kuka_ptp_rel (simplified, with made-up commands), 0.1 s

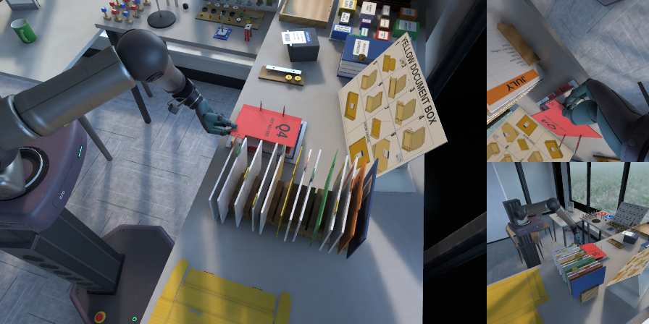R joints -31 78 36 86 72 -75 127, 509 320 72, 98 -18 -9, -13 -23 -97, 0, tips 14 42 124, 20 54 125, 6 53 125, -10 40 58, -20 38 54. Torso joints 891. Base. Camera 589 -329 882, -4 54 -84, 100 5 -2

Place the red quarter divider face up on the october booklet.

PTP_REL {A1 -0.36, A2 1.06, A3 0.52, A4 -2.61, A5 2.92, A6 -1.14, A7 -4.59}
